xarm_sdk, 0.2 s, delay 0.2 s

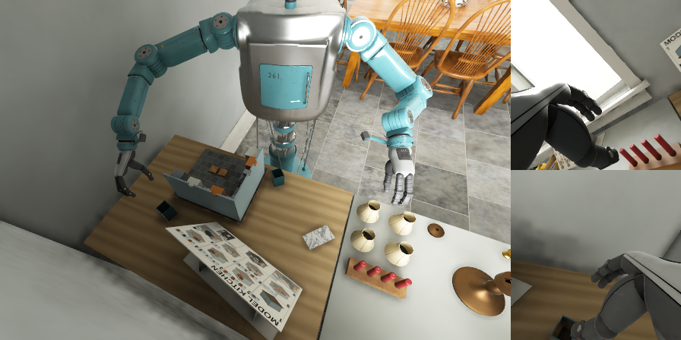R 579 -479 215, 24 44 -87, 87 -49 0, 68, tips 15 5 124, 24 88 126, 7 89 125. L 550 357 302, 52 4 -85, -85 -8 -52, 56, tips 15 -11 125, 24 -82 125, 6 -82 125. Base. Camera 924 51 917, -55 -14 -82, -17 98 -6
right.set_servo_cartesian([579.2, -478.9, 214.7, -180.0, -29.8, 61.0])
right.set_gripper_position(604)
right.move_thumb(14.9, 5.2, 124.2)
right.move_index(24.2, 88.1, 125.7)
right.move_middle(6.8, 88.7, 125.1)
left.set_servo_cartesian([549.9, 357.0, 302.3, -148.7, -0.4, -84.6])
left.set_gripper_position(498)
left.move_thumb(15.3, -11.0, 124.6)
left.move_index(23.9, -82.0, 125.4)
left.move_middle(6.5, -82.4, 125.2)
base.move(0.0, 0.0, 0.0)

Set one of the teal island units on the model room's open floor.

right.set_servo_cartesian([583.8, -464.3, 107.5, -179.9, -29.8, 60.7])
right.set_gripper_position(609)
right.move_thumb(15.1, 4.4, 124.2)
right.move_index(24.2, 88.3, 125.7)
right.move_middle(6.8, 88.8, 125.1)
left.set_servo_cartesian([549.7, 357.4, 302.4, -148.7, -0.4, -84.6])
left.move_thumb(15.2, -11.4, 124.5)
left.move_middle(6.5, -82.0, 125.2)
base.move(0.0, 0.1, 0.0)
